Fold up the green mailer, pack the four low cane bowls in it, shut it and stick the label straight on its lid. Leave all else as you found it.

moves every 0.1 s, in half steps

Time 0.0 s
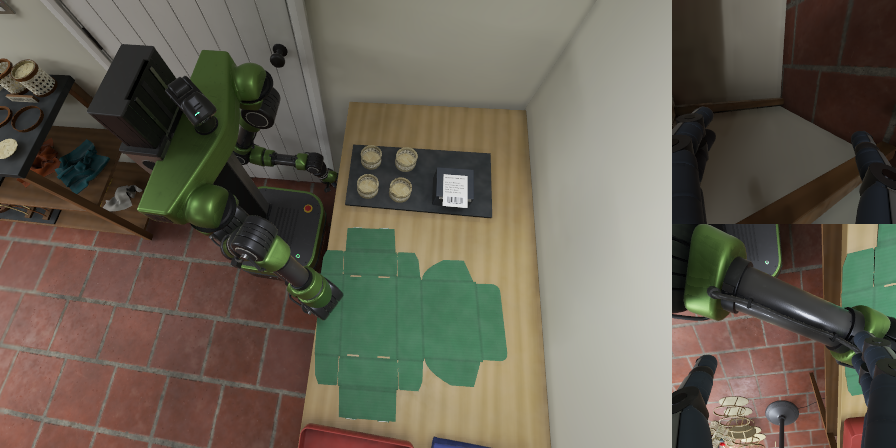C569 R427711306500600500598500483126t500425646i512574647m488574647e468736285 L485864438583554485447584509126t500575645i512426647m488426647e364809460

R498498502t500501500i500499500m500499500 Lt500499500i500501500m500501500
Rt500509500i500491500m500491500 L472496504t500491500i500509500m500509500
Rt500512500i500488500m500488500 L431492513t500488500i500512500m500512500
Rt500511499i500489499m500489499 L392488519t500489500i500511500m500511500
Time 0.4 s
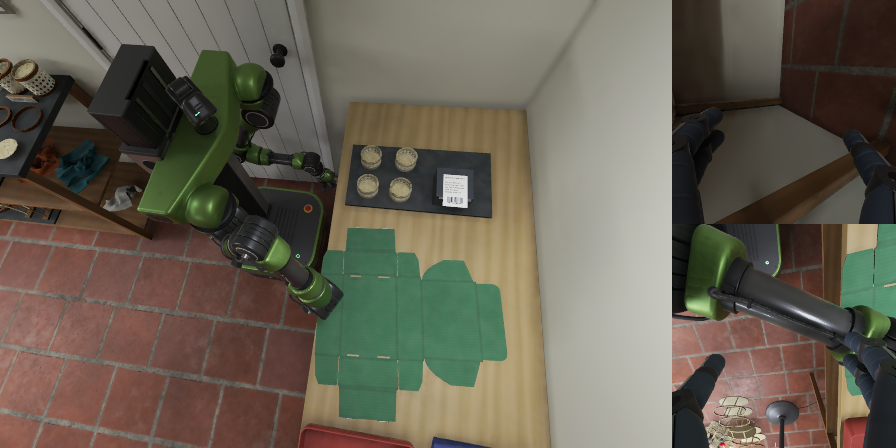C569 R427711306500600500598500483111t500435646i512563647m488563647e468736285 L479863439583554486446584509112t500565646i512436647m488436647e360806460

Rt500510499i500490499m500490499 L372484522t500489500i500511500m500511500
Rt500511500i500489500m500489500 L393486517t500489500i500511500m500511500
Rt500512500i500488500m500488500 L435492510t500489500i500511500m500511500
Rt500512500i500488500m500488500 Lt500489500i500511500m500511500
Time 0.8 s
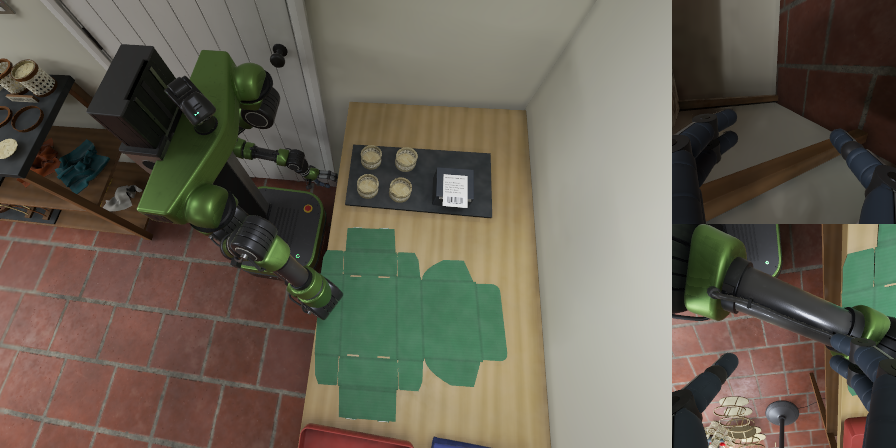C569 R427711306500600500598500483088t500447646i512552647m488552647e468736285 L463861442583554486446584509089t500554646i512448647m488448647e345793464

Rt500512500i500488500m500488500 Lt500489500i500511500m500511500
Rt500501500i500499500m500499500 L498498502t500489500i500511500m500511500
Rt500509500i500493500m500493500 Lt500497500i500503500m500503500
Rt500504500i500496500m500496500 Lt500486498i500511499m500511499
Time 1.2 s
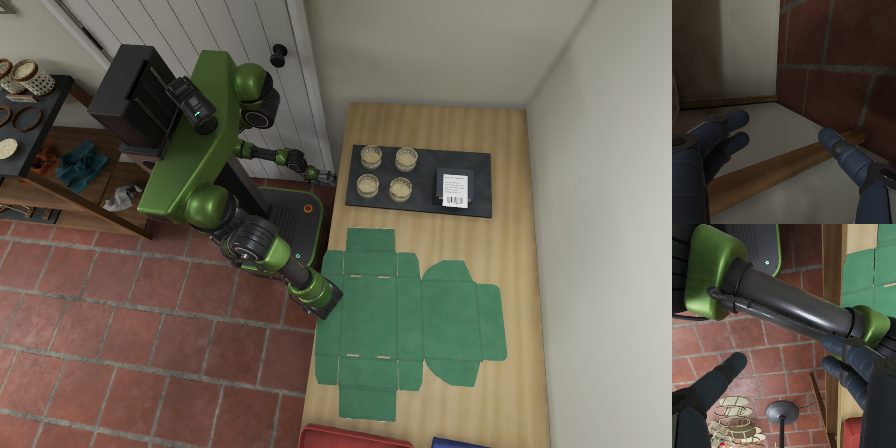C569 R427711306500600500598500483067t500458646i512542647m488542647e468736285 L463861442583554486447584509066t500542646i512459647m488459647e344792463

Rt500505500i500495500m500495500 Lt500497499i500503499m500503499
Rt500507500i500495500m500495500 L500500500t500485497i500512498m500512498
Rt500518496i500487498m500487498 Lt500503500i500499500m500499500
Rt500506499i500495499m500495499 Lt500504501
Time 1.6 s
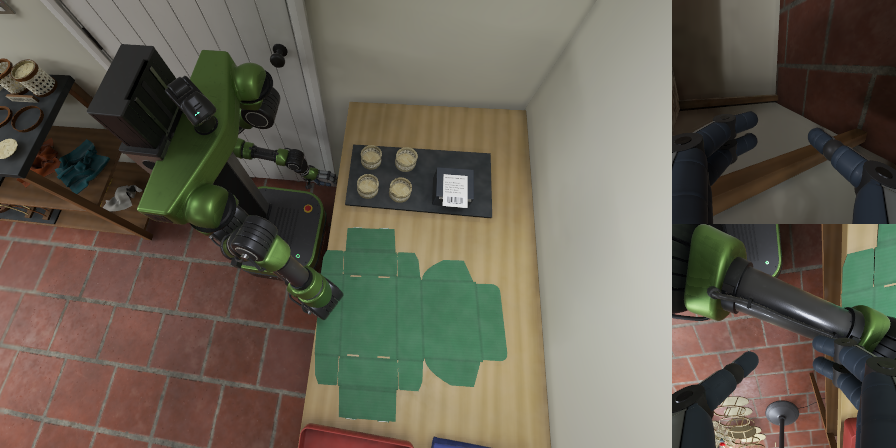C569 R427711306500600500598500483045t500470644i512532646m488532646e468736285 L463861442583554486447584509051t500534644i512466646m488466646e344792463

R496498503t500495500i500503500m500503500 Li500495501m500495501
Rt500490502i500506501m500506501
hold
hold
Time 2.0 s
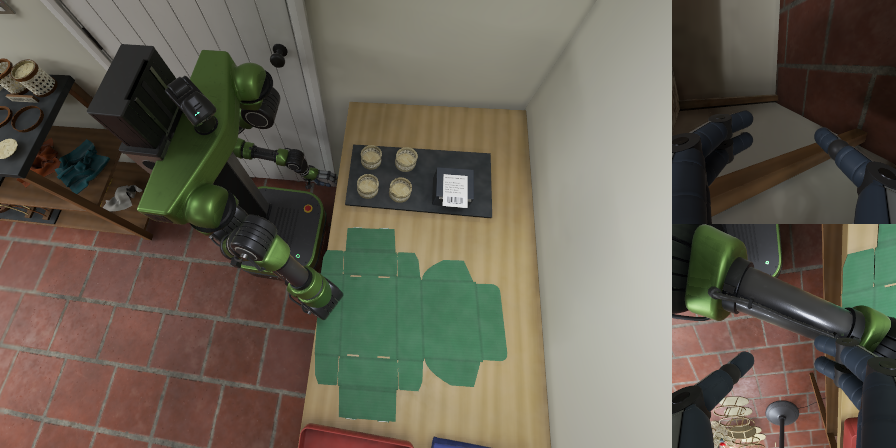C569 R427711306500600500598500483058t500462646i512537646m488537646e468735285 L463861442583554486447584509059t500538646i512463647m488463647e344792463

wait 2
R498498502 L498498500
R498492502e500494500 L498494500e500492500
R498484502e500486500 L498486500e500486498
R498476502e500476500 L500476500e500476498
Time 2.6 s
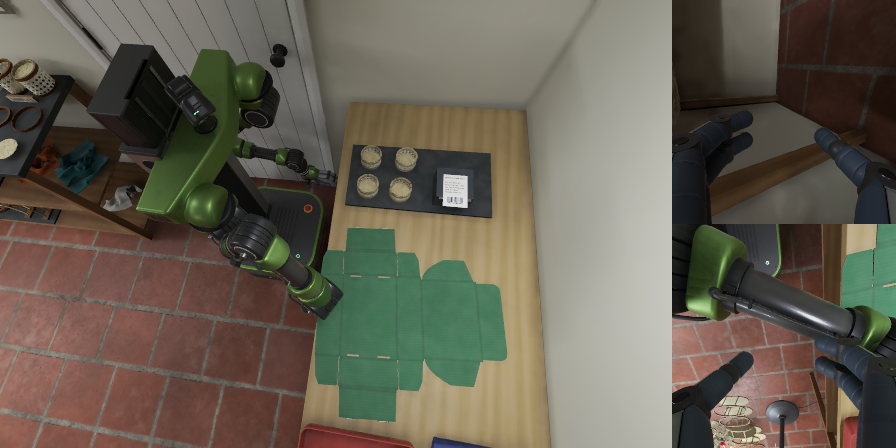C569 R427710306500600500598500483058t500462646i512537646m488537646e468734285 L463860442583554485447584509059t500538646i512463647m488463647e344791463

R498468502e500470500 L500468500e500468498
R498460502e500462500 L500460500e500460500
R498452500e500454500 L500454502e500452500
R498446500e500446500 L498446502e500446500
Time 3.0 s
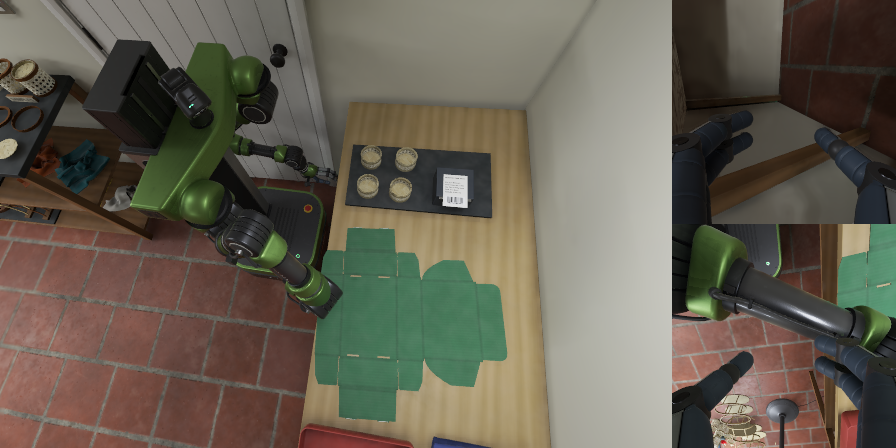C569 R427703306500600500598500483058t500462646i512537646m488537646e468728285 L463853442583554485447584509059t500538646i512463647m488463647e344785463

R498438500e500438500 L498438502e498442500
R498430502e500432500 L498430500e496442501
R498434502e500436500 L500436500e498444500
R498438502e500440500 L500440500e498444500
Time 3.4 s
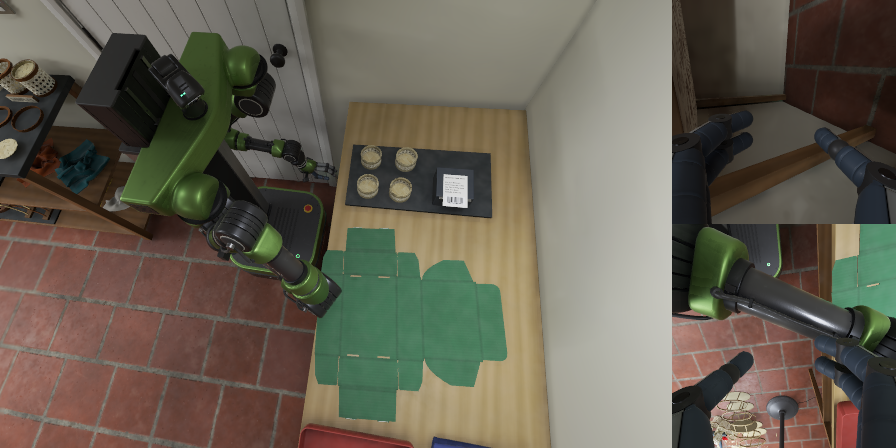C569 R427693306500600500598500483058t500462646i512537646m488537646e468718285 L463843442583554486447584509059t500538646i512463647m488463647e344776463

R498444502e500446500 L498446500e500444500
R498446502e500446500 L498446500e500444500
R498446502e500446500 L498446500e500444500
R498444502e500444500 L500444502e500444500
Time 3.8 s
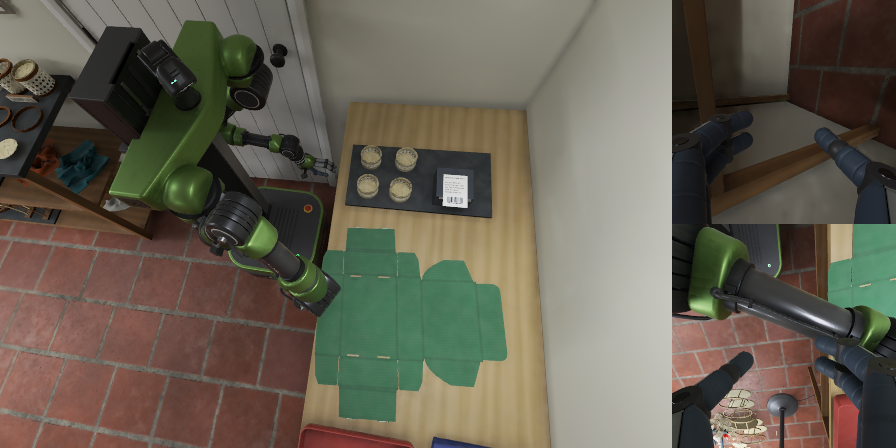C569 R427683306500600500598500483058t500462646i512537646m488537646e468709285 L463833442583554485446584509059t500538646i512463647m488463647e344767463

R498442502e500442500 L500442502e500444498
R498444502e500446500 L500444502e500444498
R498444500e500444500 L498444500e500444500
R496446501e500446500 L498446500e500444500
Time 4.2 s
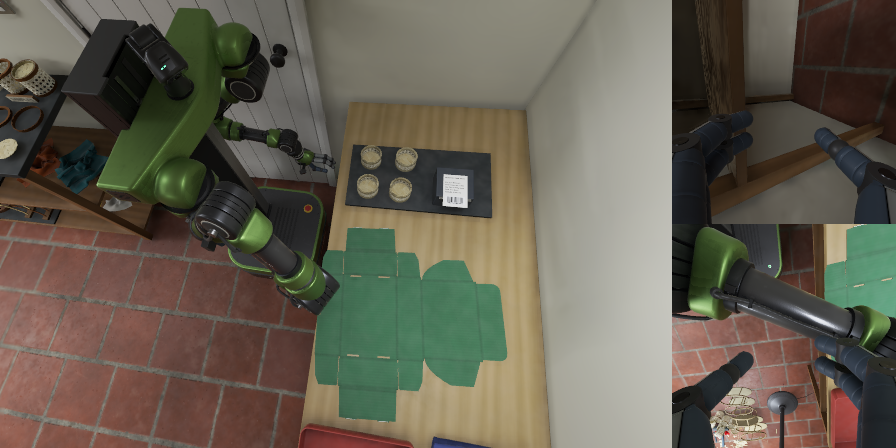C569 R427674306500600500598500483058t500462646i512537646m488537646e468699285 L463824442583554486446584509059t500538646i512463647m488463647e344757463

R496442503e500444498 L498444500e500444500
R496444503e500444500 L498444500e500444500
R498442502e500442500 L498442500e500444500
R498444502e500444500 L498444500e500444500
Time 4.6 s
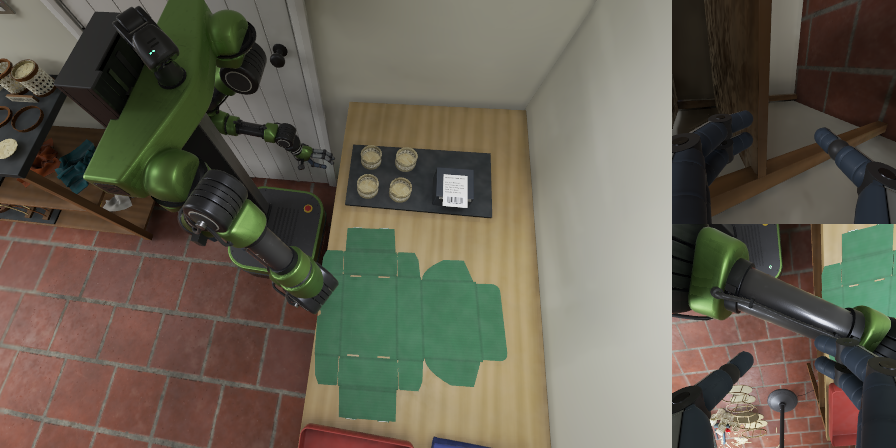C569 R427664306500600500598500483058t500462646i512537646m488537646e468690285 L463814442583554485446584509059t500538646i512463647m488463647e344748463

R498444502e500446500 L500446502e500446500
R498446502e500446500 L500448502e500446500
R498444502e500444500 L500444502e500446500
R498444502e500446500 L498444500e500446500
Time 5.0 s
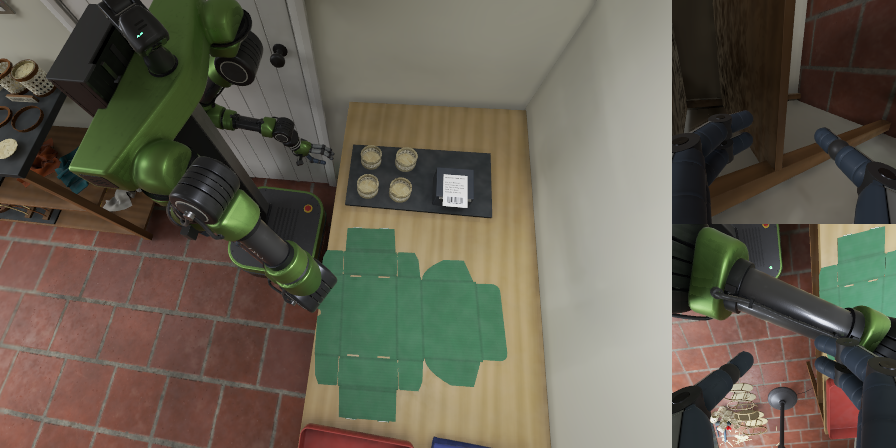C569 R427657306500600500598500483058t500462646i512537646m488537646e468681285 L463807442583554486447584509059t500538646i512463647m488463647e344739463

R498444502e500446500 L498446500e500446500
R498444502e500444500 L498444500e500446500
R498446502e500446500 L498446500e500446500
R498448500e500448500 L500446502e500446500
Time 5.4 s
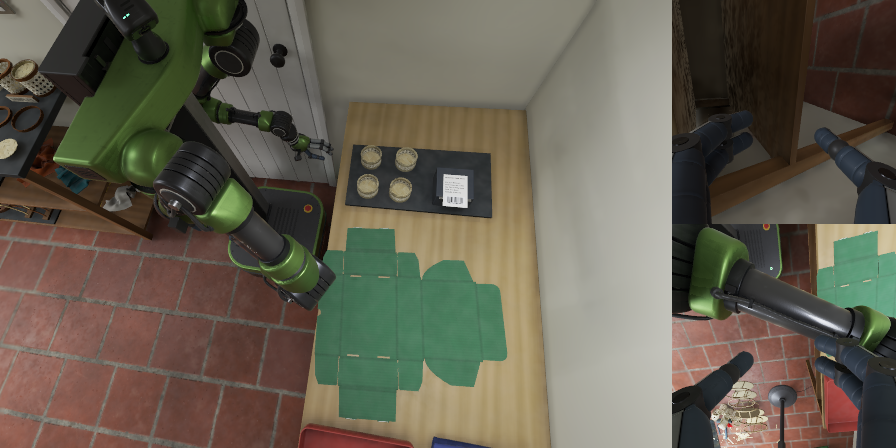C569 R427646306500600500598500483058t500462646i512537646m488537646e468672285 L463796442583554485446584509059t500538646i512463647m488463647e344730463

R498446500e500448500 L498446502e500446500
R496444503e500444500 L500446502e500446500
R496444503e500444500 L498444500e500446500
R496444503e500444500 L498446500e500446500
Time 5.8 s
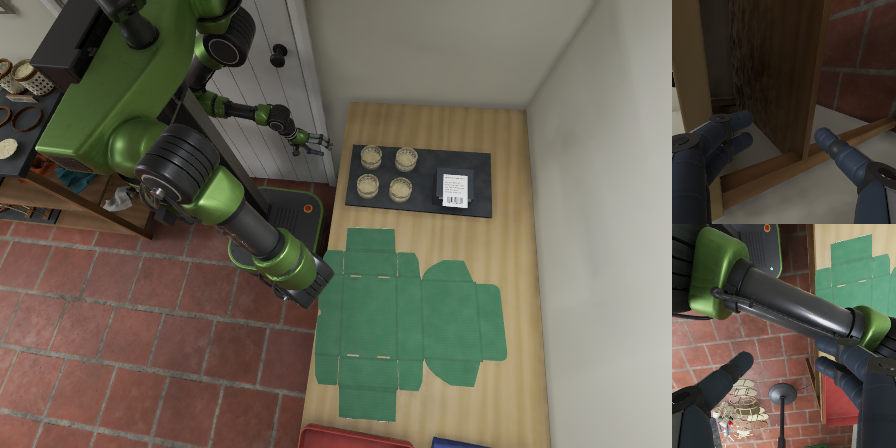C569 R427637306500600500598500483058t500462646i512537646m488537646e468663285 L463787442583554486446584509059t500538646i512463647m488463647e344721463

R498446502e500446500 L498446500e500446500
R498446502e500448500 L498448500e500446500
R498446502e500448500 L500448502e500446500
R498444502e500446500 L500444502e500446500
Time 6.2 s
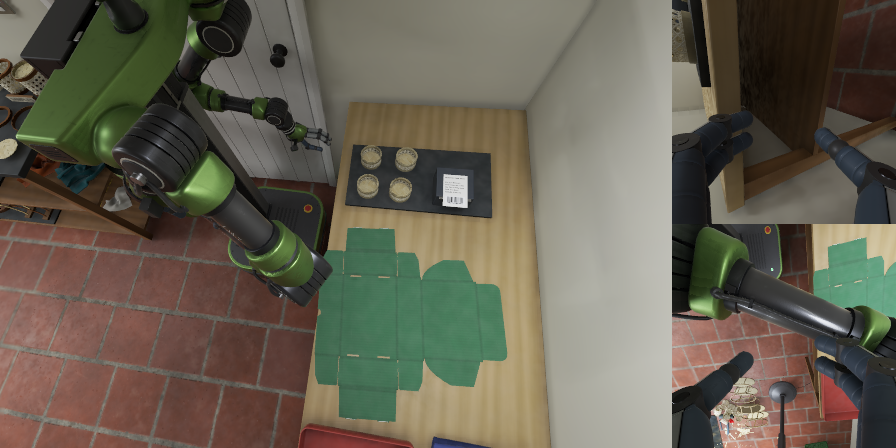C569 R427628306500600500598500483058t500462646i512537646m488537646e468654285 L463779442583554485447584509059t500538646i512463647m488463647e344712463

R498444502e500444500 L500444502e500446500
R498444502e500446500 L498444500e500446500
R496446503e500446500 L498446500e500446500
R496448503e500448500 L498448500e500446500
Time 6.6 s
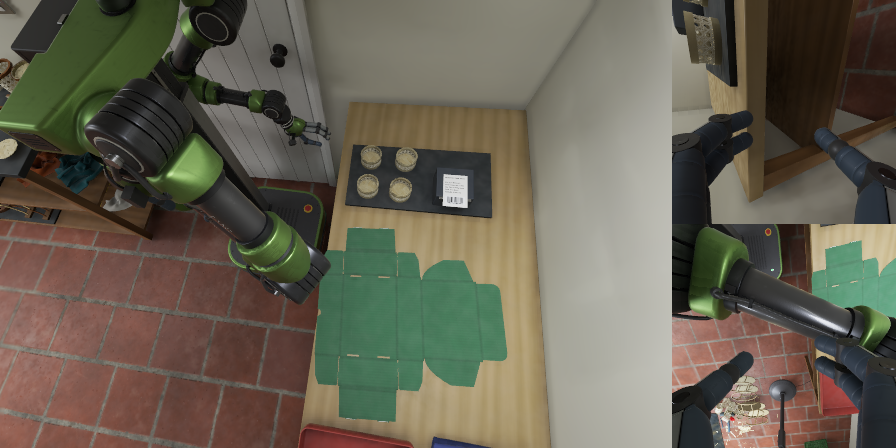C569 R427619306500600500598500483058t500462646i512537646m488537646e468645285 L463769442583554485446584509059t500538646i512463647m488463647e344703463

R496452503e500452500 L498452502e500446500
R498458502e500458500 L498458502e502448498
R498464502e500466500 L498466502e502458498
R498472502 L498474500e502470500
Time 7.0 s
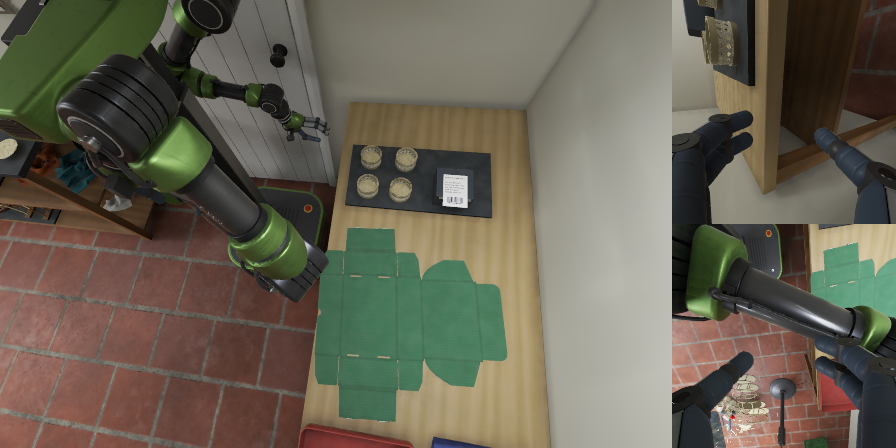C569 R427613306500600500598500483058t500462646i512537646m488537646e468638285 L463763442583554486446584509059t500538646i512463647m488463647e344694463

R498482502 L500482500e500482500
hold
hold
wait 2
R496492503 L498494502
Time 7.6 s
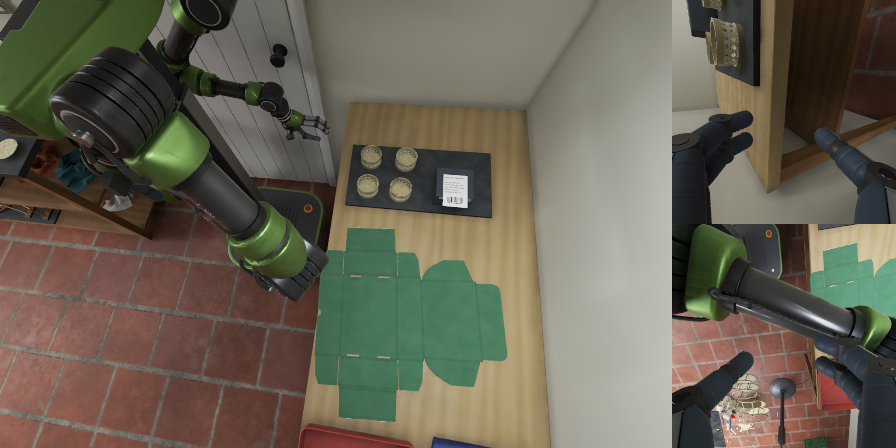C569 R427611306500600500598500483058t500462646i512537646m488537646e468636285 L463761442583554485447584509059t500538646i512463647m488463647e345692463

R496482503e500482498 L498484502e498484500
R496466503e500466498 L498468502e500468500
R498450502e500450500 L498450500e500452502
R498436502e500438500 L498438500e498444500
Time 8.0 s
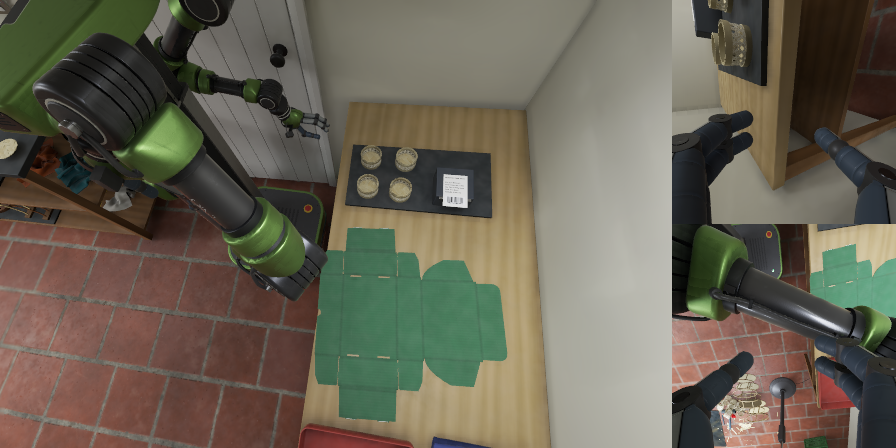C569 R427607306500600500598500483058t500462646i512537646m488537646e468631285 L463757442583554486447584509059t500538646i512463647m488463647e344688463

R498432502e500432500 L498432500e496442501
R496436503e500436498 L498436502e498444500
R496442503e500442500 L498442502e498446500
R496448503e500448500 L498448502e500446500
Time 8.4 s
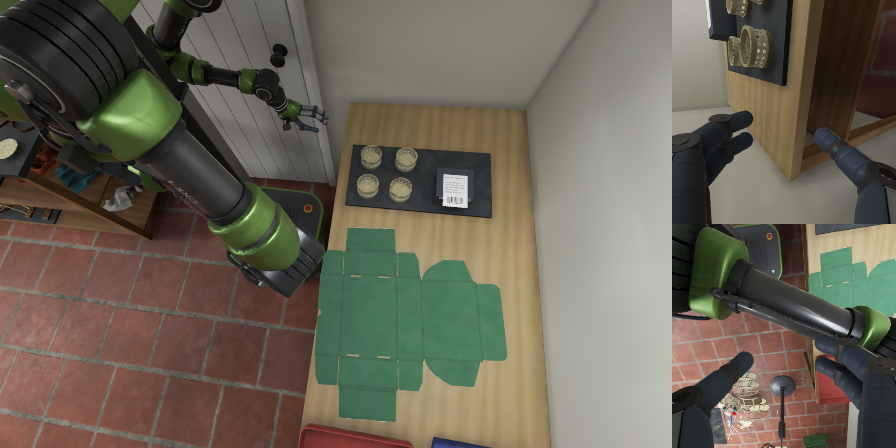C569 R427596306500600500598500483058t500462646i512537646m488537646e468621285 L463746442583554485447584509059t500538646i512463647m488463647e344679463

R498446502e500446500 L498446500e500444500
R498444502e500444500 L498444500e500444500
R498442502e500444500 L498444500e500444500
R496442503e500444500 L498444502e500444500
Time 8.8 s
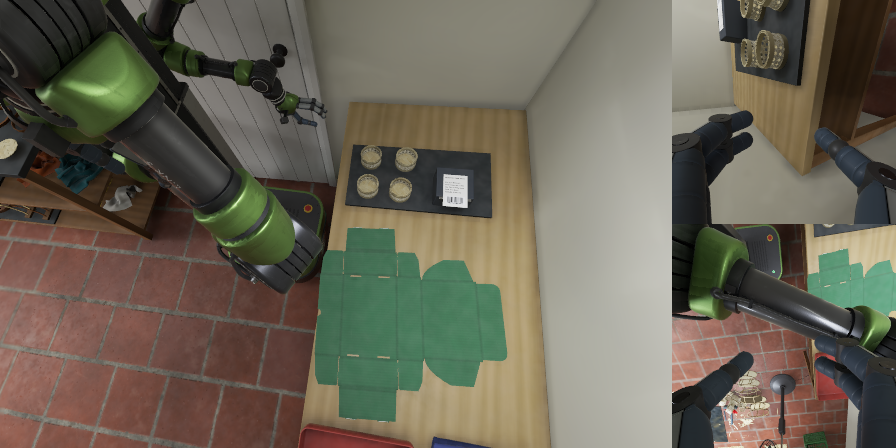C569 R427587306500600500598500483058t500462646i512537646m488537646e468612285 L463737442583554485447584509059t500538646i512463647m488463647e344670463

R496444503e500446500 L498446502e500444500
R496448503e500450500 L498450502e500446500
R498460502e500460500 L498460502e502450500
R498474502 L498474502e502466500
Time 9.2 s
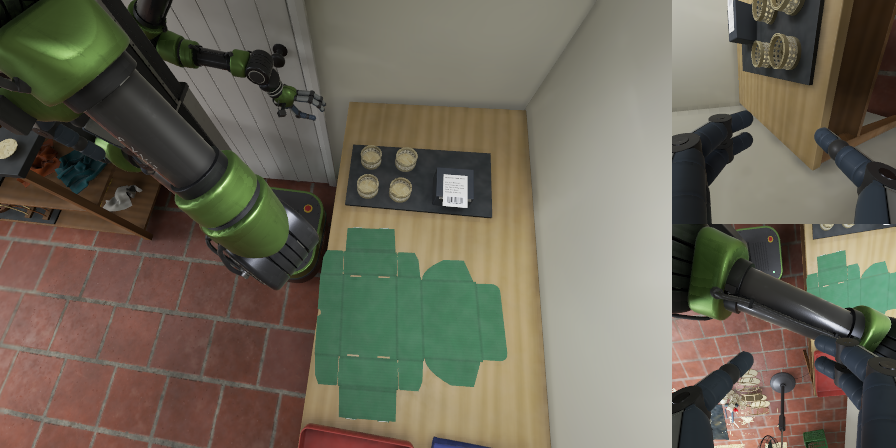C569 R427579306500600500598500483058t500462646i512537646m488537646e468603285 L463729442583554486447584509059t500538646i512463647m488463647e344661463

hold
hold
hold
hold
B500497500
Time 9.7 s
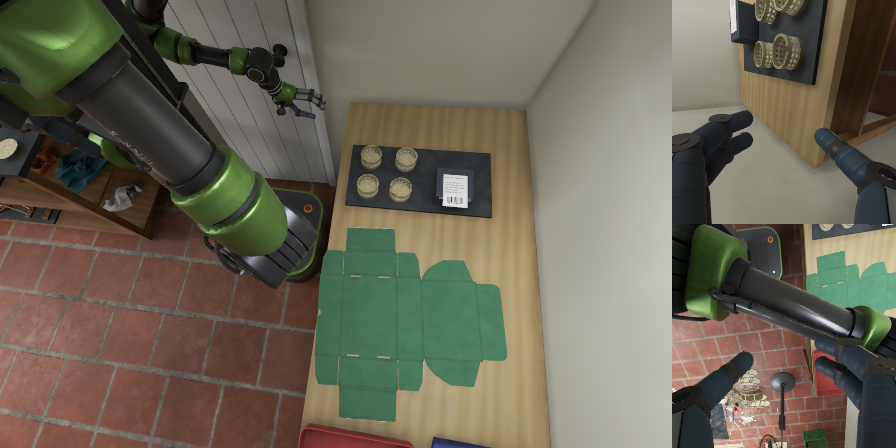C569 R427577306500600500598500483058t500462646i512537646m488537646e468602285 L463728442583554486446584509059t500538646i512463647m488463647e344659463

B500491500
B499482501
B499473501
L497496492 B499465501
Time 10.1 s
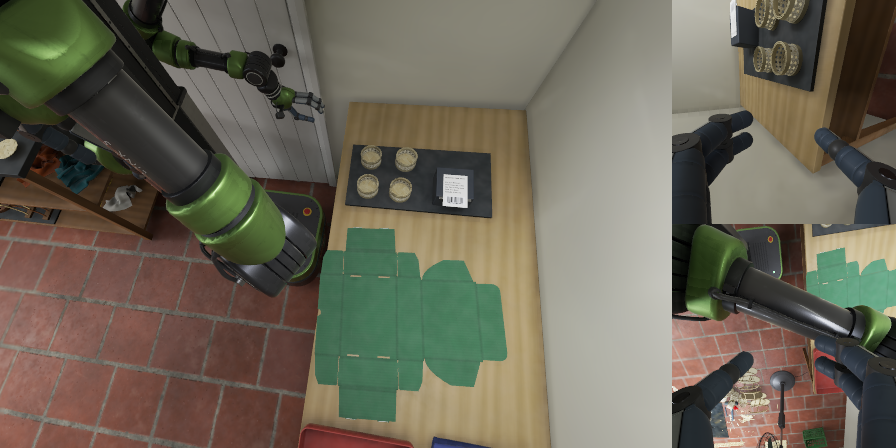C569 R426577302500600500599500483058t500462646i512537646m488537646e467602279 L462728437583554485446584509059t500538646i512463647m488463647e343659457

B499458501
B499451502
B499446502
B498442502
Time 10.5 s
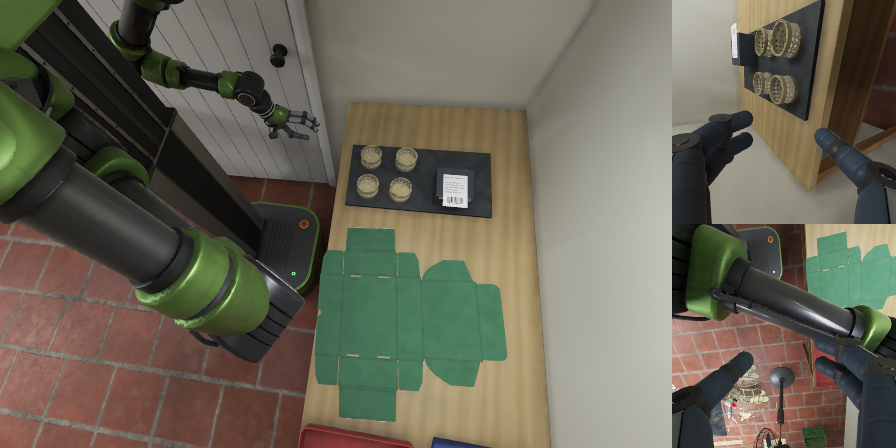C569 R422577281500600500599500483058t500462646i512537646m488537646e464602260 L457727417583554486446584509059t500538646i512463647m488463647e339659437

B498439502
B498436502
B499435502
B498435502
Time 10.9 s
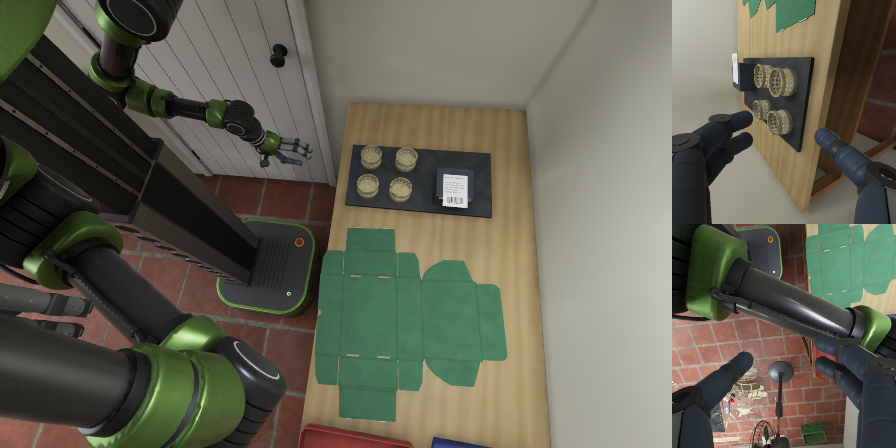C569 R418577259500600500599500484058t500462646i512537646m488537646e459602234 L453727395583554486446584509059t500538646i512463647m488463647e333659411

B498437503
B498439502
B499443502
B499448502
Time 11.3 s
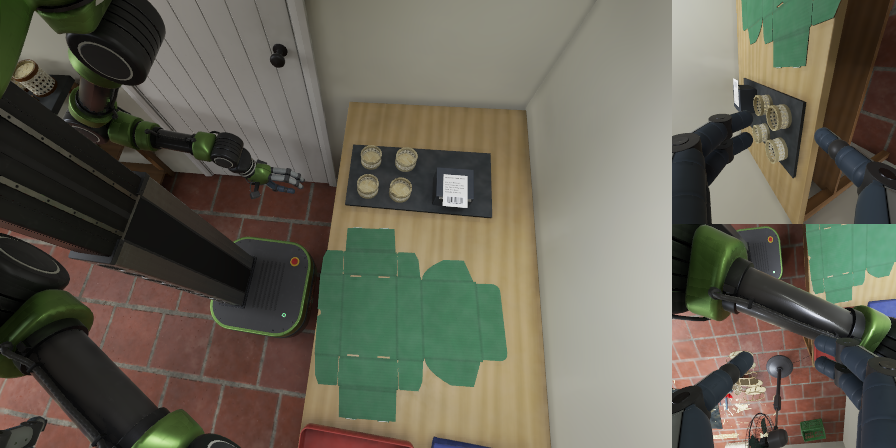C569 R413577230500600500599500484058t500462646i512537646m488537646e455602210 L447727366583554487446584509059t500538646i512463647m488463647e328659386

B499455502
B499461501
B499469501
B499477501
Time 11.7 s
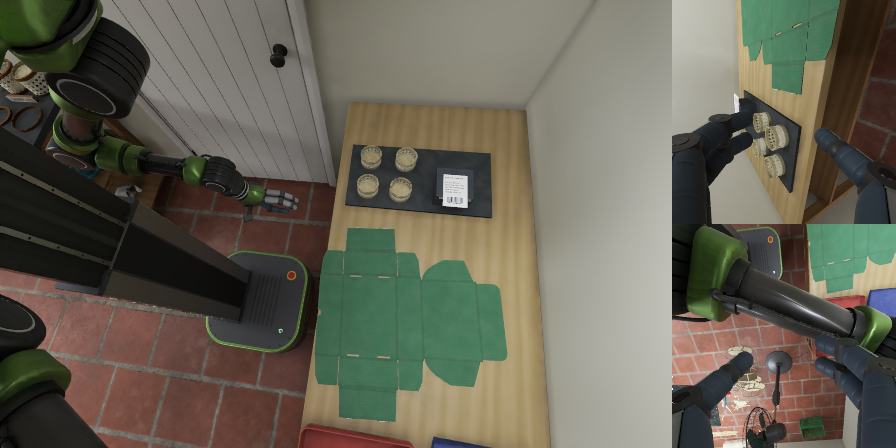C569 R411577213500600500599500485058t500462646i512537646m488537646e453602194 L444727350583554488446584508059t500538646i512463647m488463647e325659368

B500486500
B500494500
hold
hold
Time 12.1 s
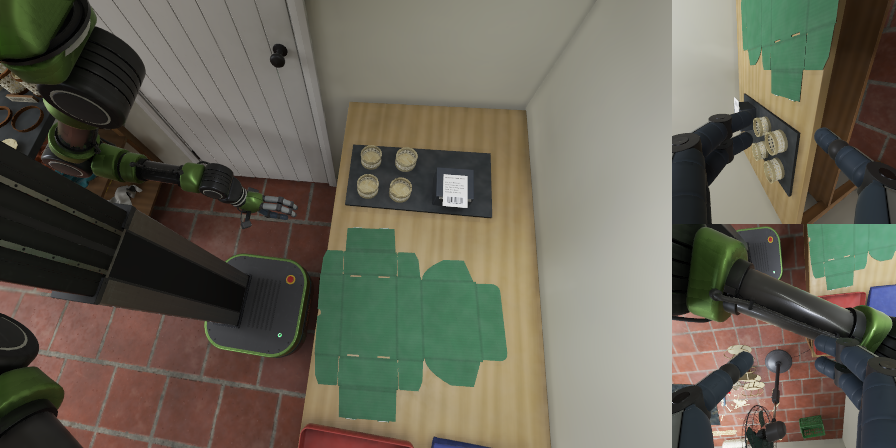C569 R410577210500600500599500485058t500462646i512537646m488537646e453601190 L443727346583554488446584508059t500538646i512463647m488463647e324659365

hold
hold
R495500495
hold
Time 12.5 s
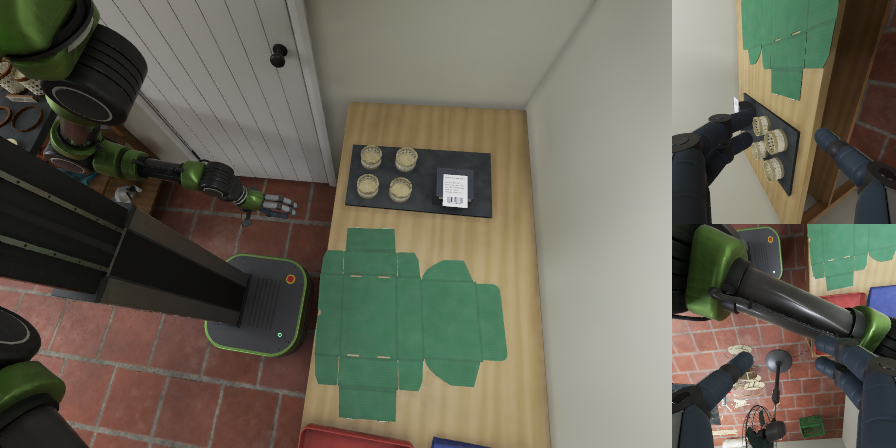C569 R410577211500600500599500485058t500462646i512537646m488537646e452602190 L443727347583554487446584508059t500538646i512463647m488463647e324659366

hold
hold
hold
hold
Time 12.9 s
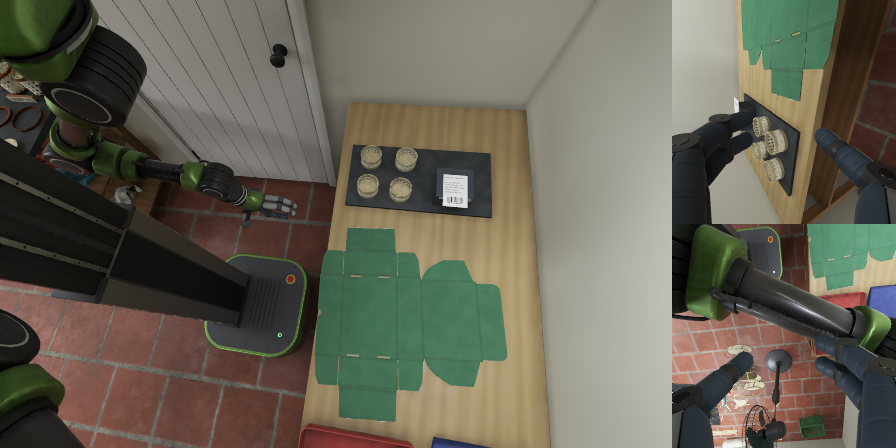C569 R410577210500600500599500485058t500462646i512537646m488537646e452602190 L443727347583554488446584508059t500538646i512463647m488463647e324659365

hold
R496500503503504504500
R495504505505506507500
R493506509508512511500
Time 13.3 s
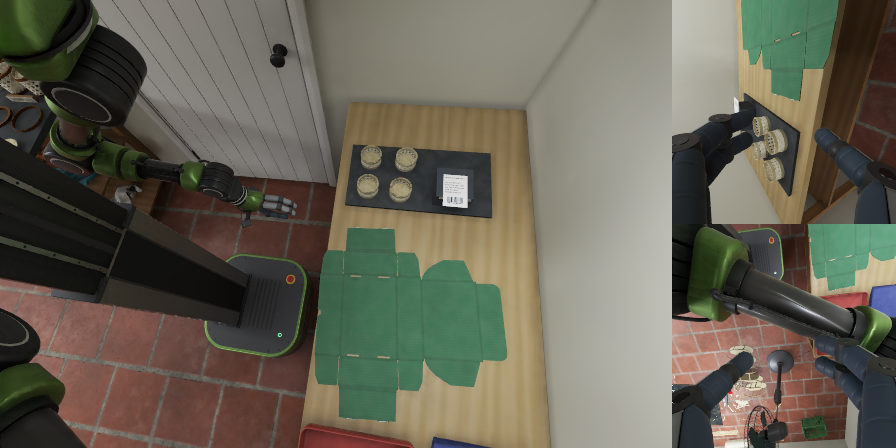C569 R410577210498600501599502484058t500462646i512537646m488537646e452603190 L443727347583554487446584508059t500538646i512463647m488463647e324659365

R494508513510516515500
R493508517513520520500
R493508519516524526500
R494508523519528531500
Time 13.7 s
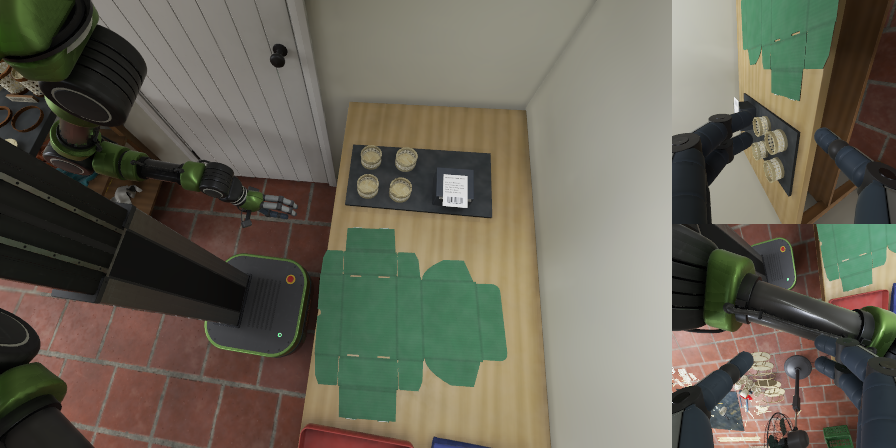C569 R409579213488599509596514474058t500462646i512537646m488537646e451609189 L443727347583554487446584508059t500538646i512463647m488463647e324659365

R496506527520532535500
R499504531523534541500
R501502532526536547500
R508498535530540552500
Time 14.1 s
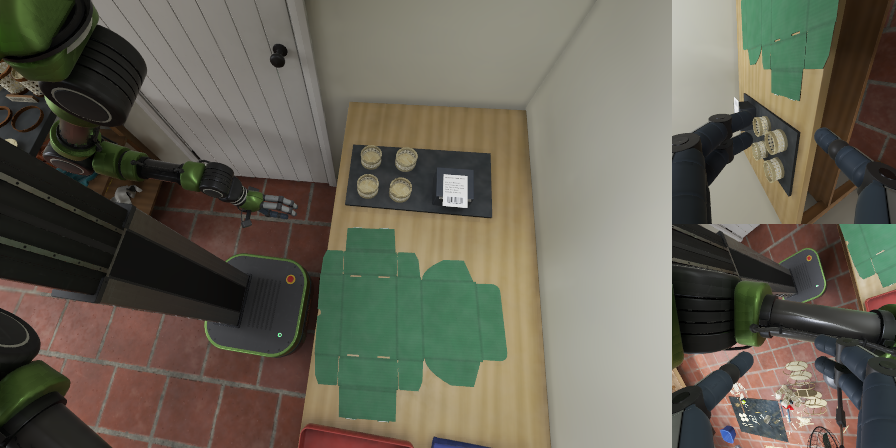C569 R409580218470592525583538460058t500462646i512537646m488537646e449620190 L443727347583554488446584508059t500538646i512463647m488463647e324659365

R514494536531542556500
R524490537534544561500
R536486535537546567500
R550482533539546571500
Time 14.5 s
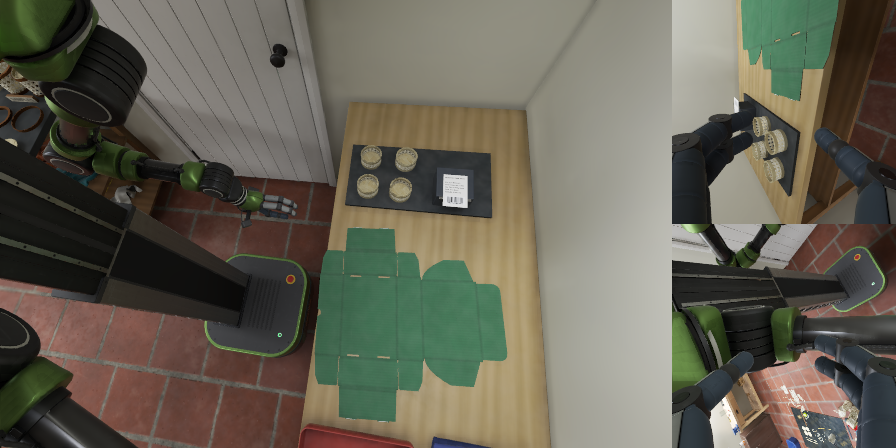C569 R412578224451571551553571453058t500462646i512537646m488537646e442636192 L443727347583554488446584508059t500538646i512463647m488463647e324659365

R565482526542546574500
R580484518545546578500
R596490507548548584500
R611500497550548585500
